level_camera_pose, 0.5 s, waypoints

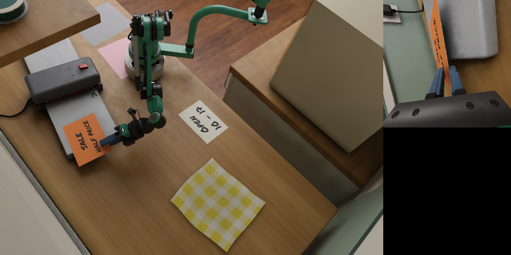R -136 896 463, -83 52 -21, 46 85 27, 11. Camera 947, 12 85 51, 99 -14 0
R466724366417552479546585527011

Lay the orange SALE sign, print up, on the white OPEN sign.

R465716365419552474546585527000
